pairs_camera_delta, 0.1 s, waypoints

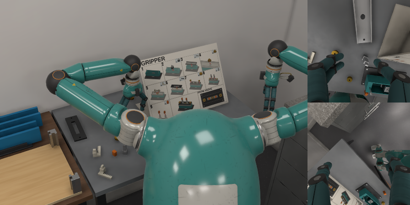R 468 -8 1532, 0 82 57, -16 56 -81, 126, tips 0 -75 146, 12 74 147, -12 74 147. L -88 38 1615, -1 82 57, 82 -32 47, 71, tips 0 45 146, 12 -44 147, -12 -43 147. Base. Camera 1060, 0 -82 -57

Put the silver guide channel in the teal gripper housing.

R: position x=+0 y=+0 z=+1 rotation rx=+0.0 ry=+0.0 rz=-0.1 index index_x=+0 index_y=+0 index_z=+0 | L: position x=-46 y=-26 z=+69 rotation rx=+0.3 ry=-5.2 rz=-4.0 grip=-1 thumb thumb_x=+0 thumb_y=+0 thumb_z=+0 index index_x=+0 index_y=+0 index_z=+0 middle middle_x=+0 middle_y=+0 middle_z=+0 | base forward=+0 left=+0 turn_left=+0.0
